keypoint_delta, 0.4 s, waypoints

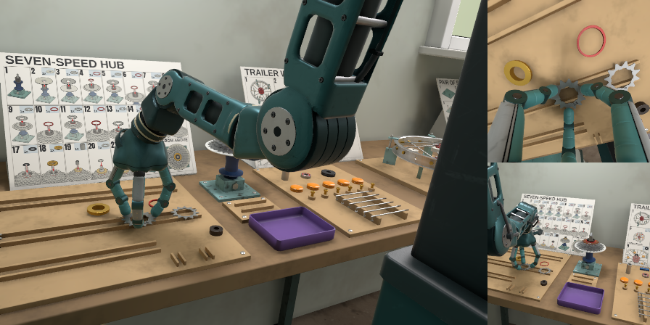R -154 345 679, 0 100 0, 93 0 -36, 44, tips 0 -29 151, 27 15 152, -27 15 152. Base. Camera 367, 4 32 95, 99 -11 0

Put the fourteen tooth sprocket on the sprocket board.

R500501500487500506514500495t500492501i505503501m494503501
